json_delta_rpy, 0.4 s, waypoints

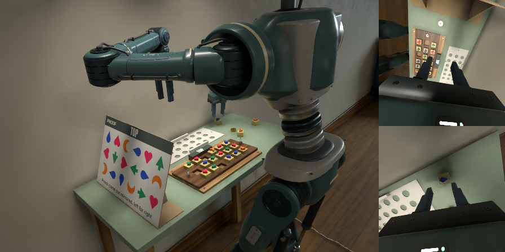R 565 -307 72, 14 -3 -99, -22 -97 -1, 46. L 411 148 321, 0 1 -100, 100 -2 0, 46. Base. Camera -374 764 628, 68 -62 -40, -70 -71 -9

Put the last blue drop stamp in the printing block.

{"right": {"position": {"x": 6.6, "y": -7.3, "z": -10.6}, "rotation": {"roll": -0.1, "pitch": -0.2, "yaw": 0.0}, "grip": 0.43}, "left": {"position": {"x": 0.0, "y": 0.5, "z": -0.6}}, "base": {"forward": -0.6, "left": 0.2, "turn_left": 0.0}}
